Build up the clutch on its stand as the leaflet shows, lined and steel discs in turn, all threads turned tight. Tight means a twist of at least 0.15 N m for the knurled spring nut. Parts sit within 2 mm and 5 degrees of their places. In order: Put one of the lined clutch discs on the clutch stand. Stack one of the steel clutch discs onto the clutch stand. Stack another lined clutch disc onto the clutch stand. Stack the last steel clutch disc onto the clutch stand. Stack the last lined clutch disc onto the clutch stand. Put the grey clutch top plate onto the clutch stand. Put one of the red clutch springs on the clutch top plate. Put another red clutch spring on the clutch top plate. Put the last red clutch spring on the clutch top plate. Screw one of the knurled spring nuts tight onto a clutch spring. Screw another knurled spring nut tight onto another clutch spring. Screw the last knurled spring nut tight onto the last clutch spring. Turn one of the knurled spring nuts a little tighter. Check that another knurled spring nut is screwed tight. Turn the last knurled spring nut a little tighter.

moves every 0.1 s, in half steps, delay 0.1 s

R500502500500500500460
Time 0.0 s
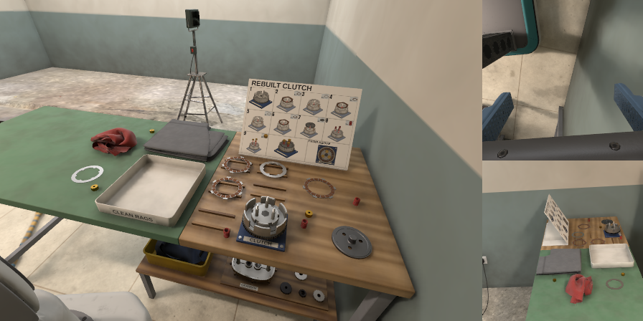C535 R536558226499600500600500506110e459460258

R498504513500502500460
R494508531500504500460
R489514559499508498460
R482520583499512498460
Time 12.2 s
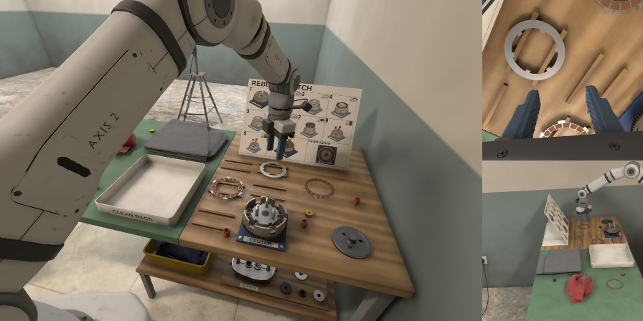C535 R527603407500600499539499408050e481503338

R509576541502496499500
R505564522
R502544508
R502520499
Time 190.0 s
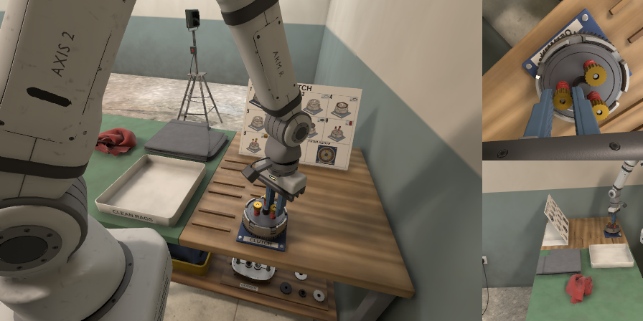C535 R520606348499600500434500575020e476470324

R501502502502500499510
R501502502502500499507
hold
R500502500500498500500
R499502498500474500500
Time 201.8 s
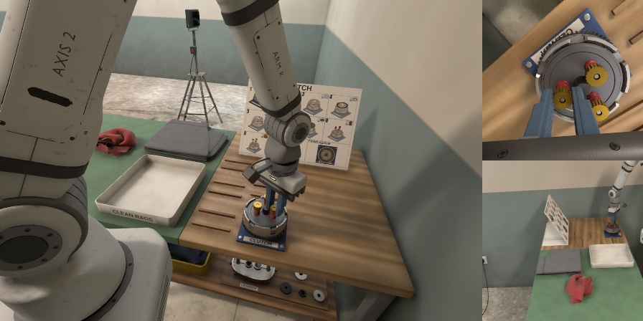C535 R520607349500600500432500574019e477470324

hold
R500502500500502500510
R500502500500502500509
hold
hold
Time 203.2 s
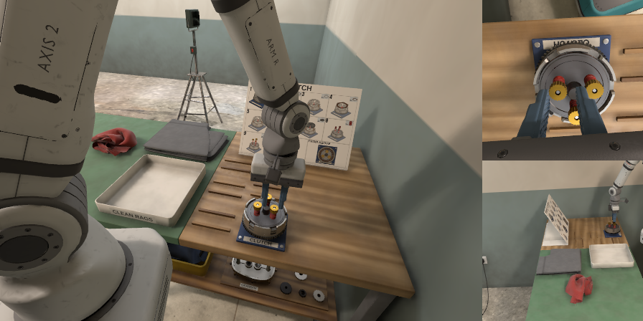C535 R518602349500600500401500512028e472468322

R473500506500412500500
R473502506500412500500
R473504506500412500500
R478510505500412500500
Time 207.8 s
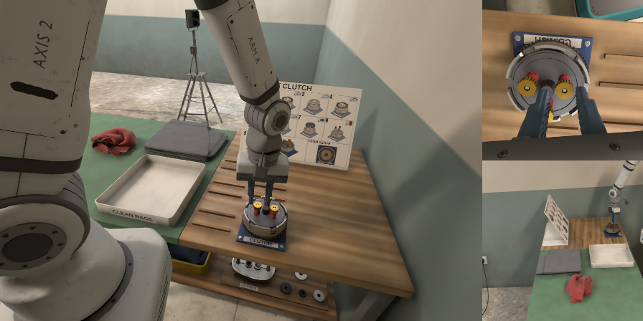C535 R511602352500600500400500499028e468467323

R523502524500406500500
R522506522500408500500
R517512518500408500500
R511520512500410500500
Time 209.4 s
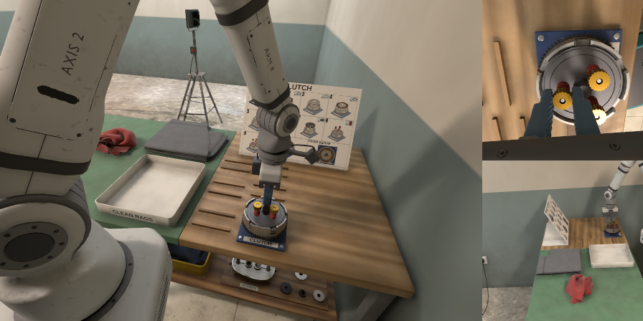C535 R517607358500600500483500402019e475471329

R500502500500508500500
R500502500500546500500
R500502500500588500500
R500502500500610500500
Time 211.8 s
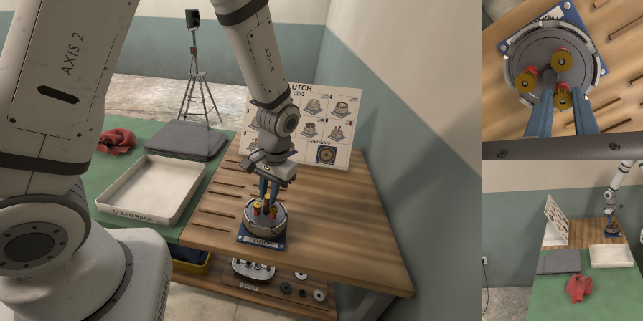C535 R517607358500600500423500564019e475471329

hold
R500502500500500500510
R500502500500500500509
hold
hold
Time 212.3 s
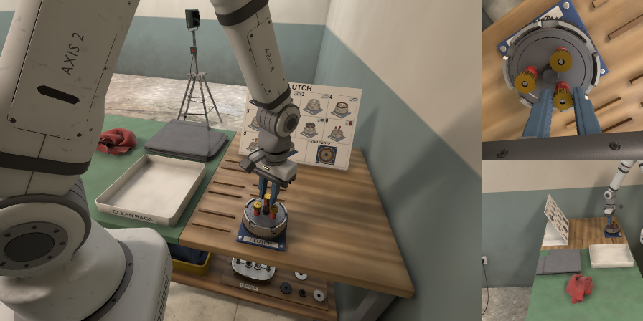C535 R517607358500600500424500565026e475471329

R500500500500494500500
R500490500500464500500
R500480500500432500500
R501478493500416500500
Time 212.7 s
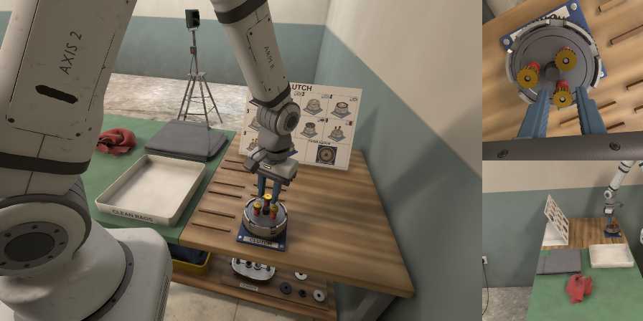C535 R517605358500600500413500550028e474471329

R503482485500410500500
R508490477500406500500
R509498472499404498500
R509504470499406498500
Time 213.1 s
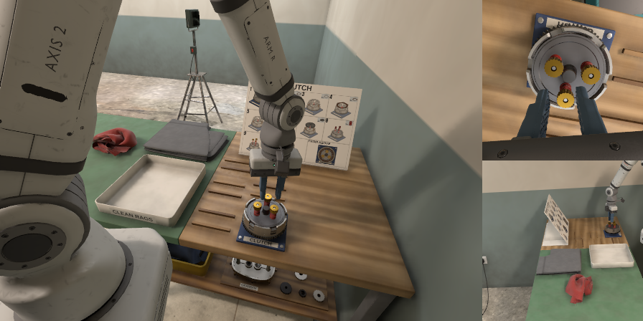C535 R518601355500600500401500485028e472469325

R509506472500406500500
R507512476498406501500
R504520482498408501500
R502526492500412500500
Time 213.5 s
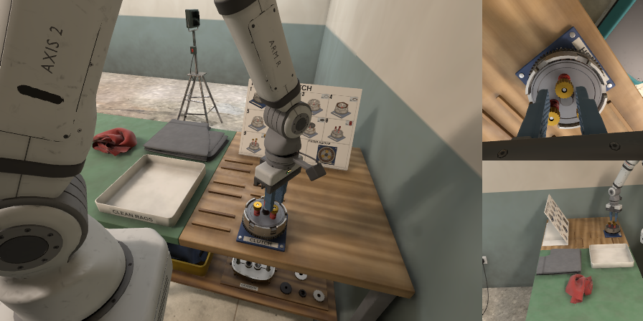C535 R519603349500600500434500425028e473468323

R501526497500424500500
R500516500499454498500
hold
R500502500500498500500
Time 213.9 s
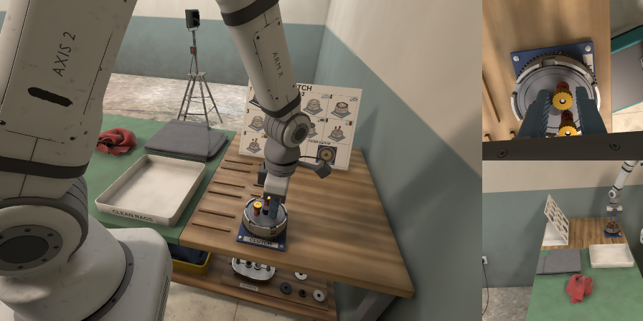C535 R519607349500600500472500404028e476470324

hold
hold
R500502500500500500472
hold
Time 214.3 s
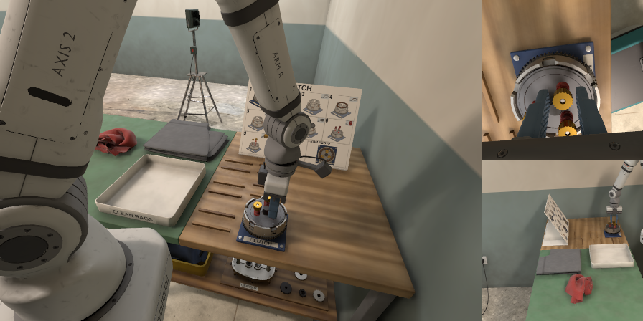C535 R519607349500600500473500404028e477470324

hold
hold
R500502500500508500500
R500502500500546500500
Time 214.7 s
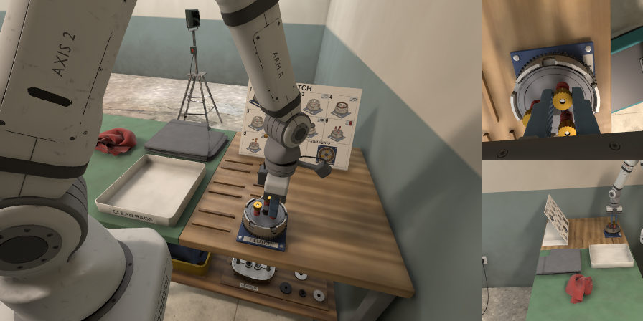C535 R520607348500600500472500404020e477470324

R500502500500588500500
R500502500500608500500
R500502500502612499500
R500502500502614499500
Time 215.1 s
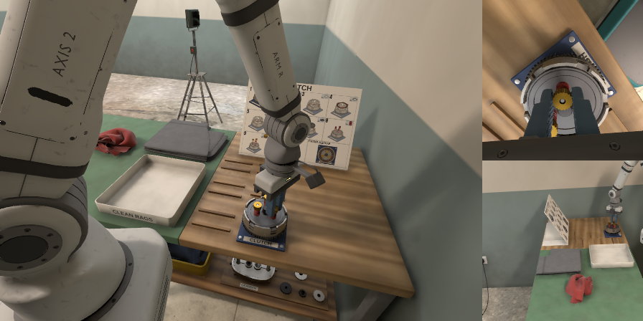C535 R520607349500600500422500438019e477470324

R500502500500610500500
R500502500501588502500
R500502500500562500500
R500502500500550500500
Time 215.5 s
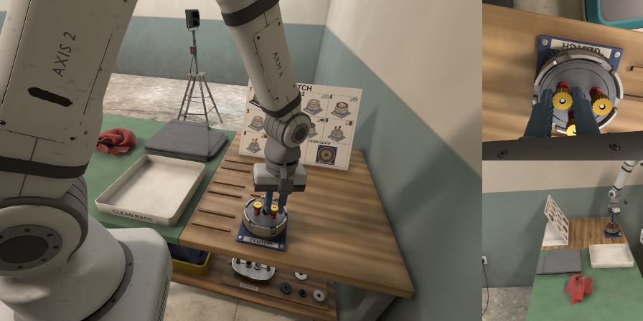C535 R520607349500600500400500503020e477470324

R500502500500550500500
R499502498500550500500
R499502498500548500500
R500502500500548500500
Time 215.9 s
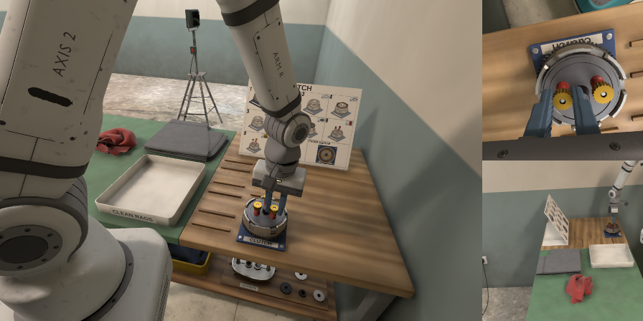C535 R520607348500600500407500537020e477470324

R500502500500546500500
R500502500500528500500
hold
hold
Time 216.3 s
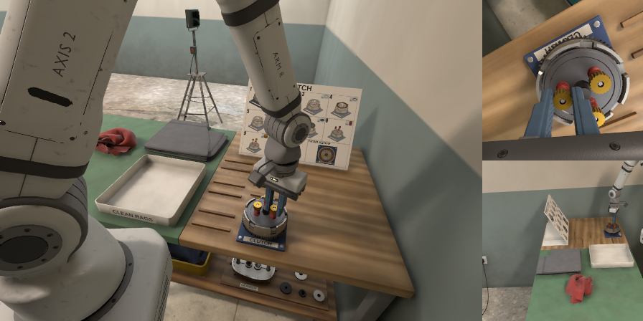C535 R520607348500600500419500559019e477470324

R500502500500502500510
hold
hold
hold
R500498500
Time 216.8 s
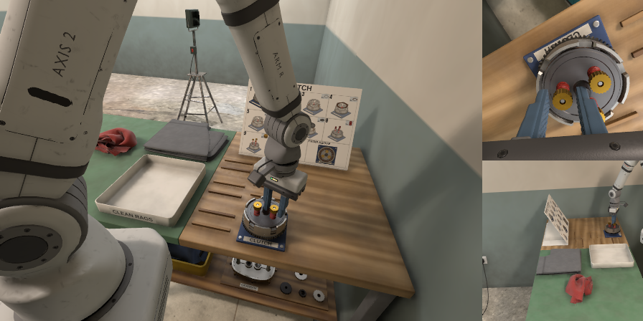C535 R520607348500600500420500560029e477470324

R500482500
R500460500
R496434497502492499500
R489416492500482500500
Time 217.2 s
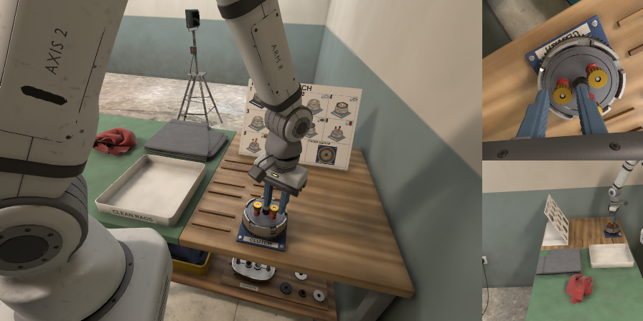C535 R520602349500600500420500560029e473468322

R476412486500472500500
R464416481500466500500
R456424474500464500500
R455434472498466501500
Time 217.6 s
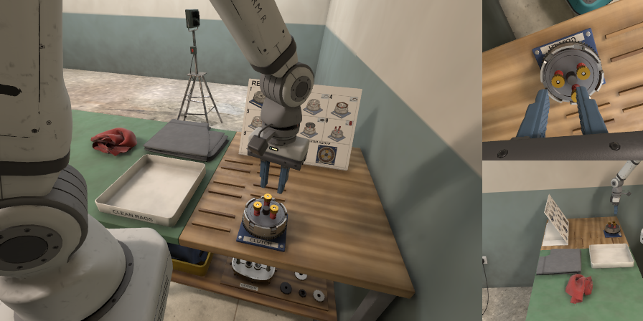C535 R515584346500600501410500544029e457461313

R462452478498474501500
R474470487500482500500
R487486493
hold
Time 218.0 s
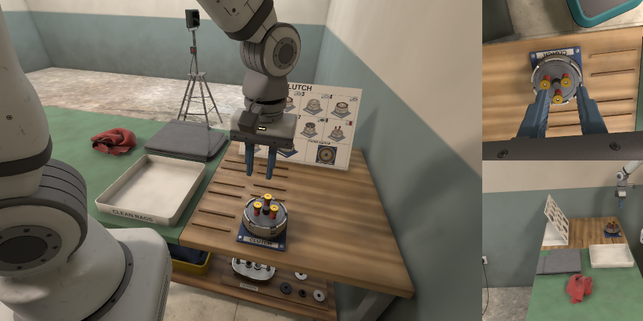C535 R507572341500600500403500525029e443457305

hold
hold
hold
hold
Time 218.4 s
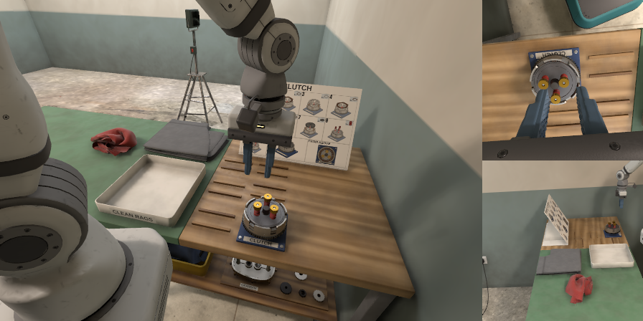C535 R507572341500600500403500524029e442457304

hold
hold
hold
hold
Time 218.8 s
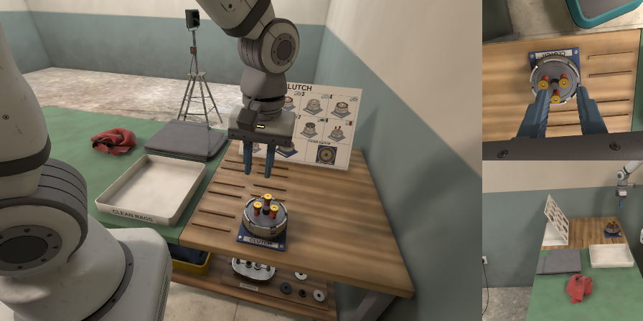C535 R507572341500600500403500524029e442457305

hold
hold
hold
hold
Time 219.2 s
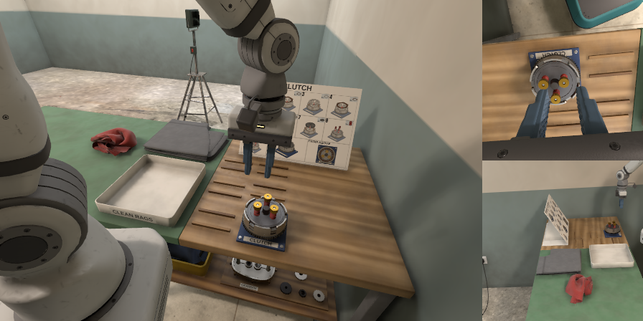C535 R507572341500600500403500524029e442457305

done
